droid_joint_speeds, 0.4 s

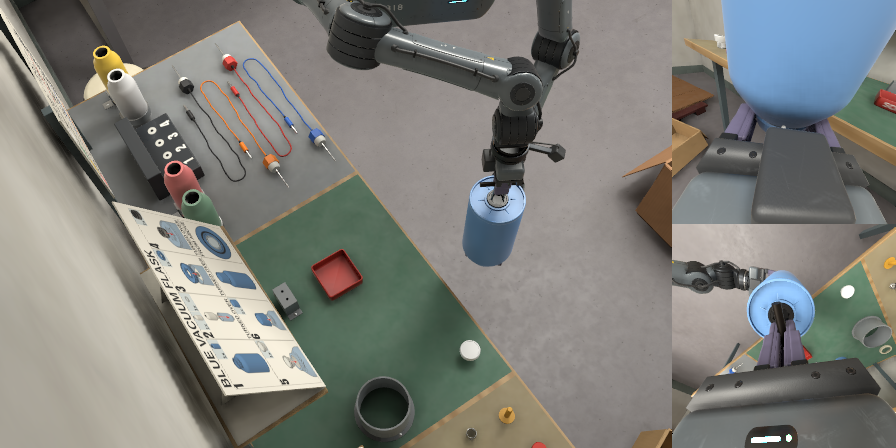R joints 112 -11 -110 77 -71 26 -90, 459 111 354, 1 0 -100, 100 -3 1, 9. L joints -7 16 -38 70 20 31 19, 461 107 34, 92 -39 0, -39 -92 1, 67. Torso joints 498. Camera 1210 -149 1627, -48 -6 -88, 4 100 -9

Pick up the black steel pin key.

[0.01, 0.04, 0.01, 0.06, 0.01, -0.02, 2.09, 1.00, 0.00, 0.00, 0.00, 0.01, 0.00, -0.01, 0.00, 0.37, -0.002]
